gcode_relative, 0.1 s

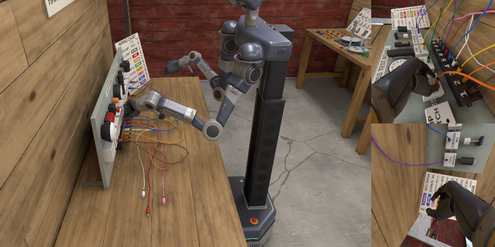R 422 -488 971, 32 -69 -64, 90 43 0, 13, tips 15 27 125, 15 66 125, 6 44 74, -10 41 66, -21 40 59. L 650 106 977, 74 2 -67, -3 100 0, 8, tips 15 -30 124, 15 -64 125, 6 -44 72, -10 -41 63, -22 -39 56. Base. Camera 424 1415 1733, -5 -85 -52, -100 6 0

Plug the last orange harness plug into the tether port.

T1 G91 G1 X0.0 Y0.0 Z0.0 A0.0 B0.0 C0.0 S12.4
T2 G91 G1 X0.0 Y0.0 Z0.0 A0.0 B0.0 C0.0 S8.1
T2 M100 (middle) 0.0 0.1 1.5
T2 M100 (ring) 0.0 -0.1 1.4
